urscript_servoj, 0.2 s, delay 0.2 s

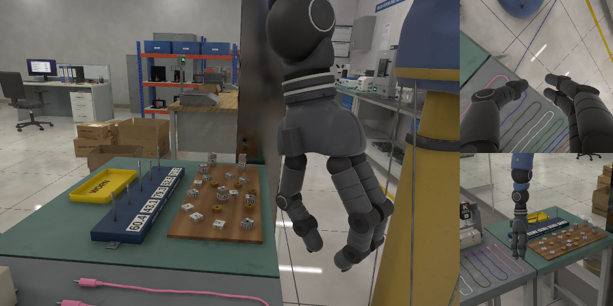R joints -24 127 -55 124 9 5 81, 342 -668 160, 20 19 -96, 84 48 27, 30, tips 0 -27 177, 15 26 178, -15 26 178. Torso joints 903. Base. Camera 629 -837 373, -94 12 -31, 12 99 3
servoj([-0.4136, 2.2085, -0.9572, 2.1638, 0.1631, 0.0850, 1.4054])
rq_move(205)
set_thumb([0.000, -0.027, 0.177])
set_index([0.015, 0.026, 0.178])
set_middle([-0.015, 0.026, 0.178])
set_torso([0.903])
set_base([0.000, 0.000, 0.0000])

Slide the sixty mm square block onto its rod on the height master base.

servoj([-0.4004, 2.2241, -1.0312, 2.1946, 0.1962, 0.0762, 1.3451])
set_torso([0.902])
set_base([0.000, 0.000, 0.0004])
